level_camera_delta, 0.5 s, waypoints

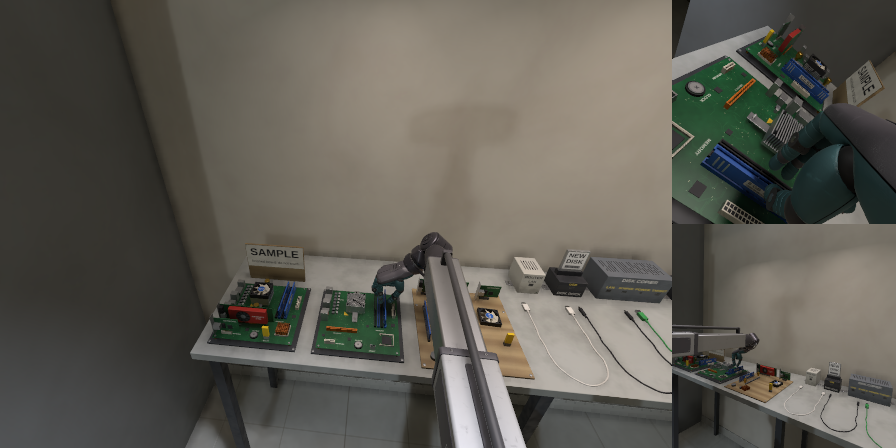R 152 718 736, -8 100 -1, -99 -8 11, 12, tips 15 33 121, 24 61 123, 7 61 123, -8 30 75, -18 31 65. Base. Camera 782, 0 52 85, 100 0 0

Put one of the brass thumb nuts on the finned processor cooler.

R500497500500500500505t500495501i500507501m499498498r500501503l500501505 B500500500
